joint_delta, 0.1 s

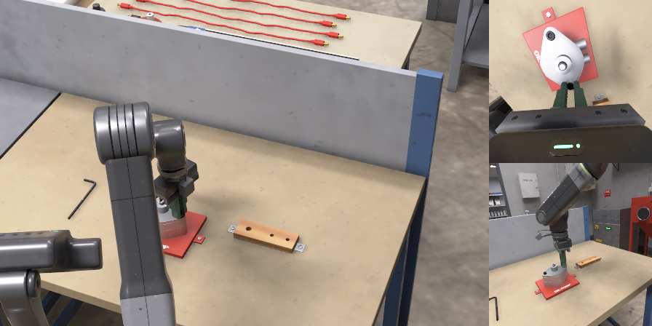R joints -30 42 83 0 56 -46, 542 203 86, 0 0 -100, 97 -25 0, 12. Torso joints 481. Base. Camera -618 -512 1443, 67 31 -67, 38 -92 -5

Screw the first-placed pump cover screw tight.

R500501497501502774488 B500500500
